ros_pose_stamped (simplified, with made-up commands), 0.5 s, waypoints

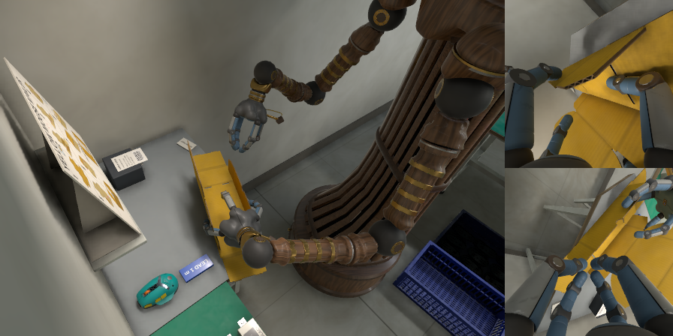R 621 -6 937, 35 50 -79, 86 16 48, 15, tips 0 -17 179, 18 0 179, 0 17 179, -18 0 179. L 678 233 862, 16 -82 -54, -27 49 -83, 96, tips 0 55 179, 76 1 180, 0 -60 179, -84 2 180. Base. Camera 751 856 1808, -14 -65 -75, -99 14 6
right_pose: {position: {x: 0.6206, y: -0.0063, z: 0.9369}, orientation: {x: -0.563, y: -0.762, z: -0.322, w: 0.006}}
right_gripper: {position: 0.0151}
right_thumb: {thumb_x: 0.0000, thumb_y: -0.0174, thumb_z: 0.1788}
right_index: {index_x: 0.0179, index_y: -0.0001, index_z: 0.1789}
right_middle: {middle_x: 0.0001, middle_y: 0.0173, middle_z: 0.1789}
right_ring: {ring_x: -0.0177, ring_y: -0.0002, ring_z: 0.1788}
left_pose: {position: {x: 0.6785, y: 0.2327, z: 0.8620}, orientation: {x: -0.159, y: 0.864, z: -0.478, w: 0.007}}
left_gripper: {position: 0.0956}
left_thumb: {thumb_x: 0.0000, thumb_y: 0.0553, thumb_z: 0.1786}
left_index: {index_x: 0.0763, index_y: 0.0007, index_z: 0.1798}
left_middle: {middle_x: -0.0001, middle_y: -0.0599, middle_z: 0.1791}
left_ring: {ring_x: -0.0838, ring_y: 0.0018, ring_z: 0.1799}
base: {forward: 0.0000, left: 0.0000, turn_left: 0.000}

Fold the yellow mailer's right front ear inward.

right_pose: {position: {x: 0.6225, y: -0.0255, z: 0.8841}, orientation: {x: -0.443, y: -0.793, z: -0.414, w: 0.060}}
right_gripper: {position: 0.0149}
right_index: {index_x: 0.0175, index_y: -0.0001, index_z: 0.1787}
right_middle: {middle_x: 0.0001, middle_y: 0.0179, middle_z: 0.1786}
right_ring: {ring_x: -0.0177, ring_y: -0.0002, ring_z: 0.1786}
left_pose: {position: {x: 0.6786, y: 0.2309, z: 0.8551}, orientation: {x: -0.163, y: 0.859, z: -0.485, w: 0.005}}
left_gripper: {position: 0.1176}
left_thumb: {thumb_x: 0.0000, thumb_y: 0.0777, thumb_z: 0.1807}
left_index: {index_x: 0.0705, index_y: 0.0012, index_z: 0.1798}
left_middle: {middle_x: -0.0001, middle_y: -0.0604, middle_z: 0.1790}
left_ring: {ring_x: -0.0785, ring_y: 0.0014, ring_z: 0.1800}
